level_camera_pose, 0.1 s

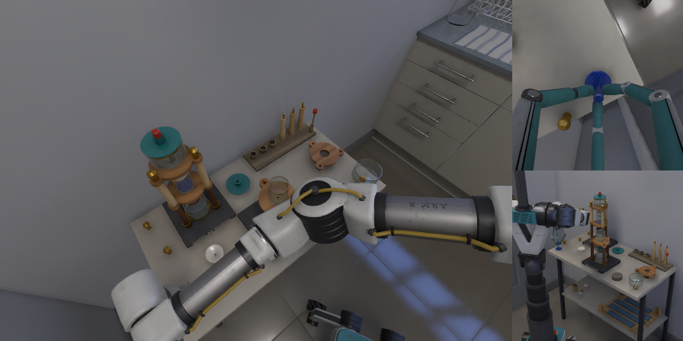R -231 779 56, 0 100 0, -40 0 -92, 13, tips 0 -12 199, 12 7 200, -12 7 200. Base. Camera 835, -3 83 56, 100 4 0
R442695264500600500460500408013t500500500i500500500m500500500 B500500500

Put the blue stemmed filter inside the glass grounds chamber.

R442695264500600500460500408000t500506498i494496497m506496497
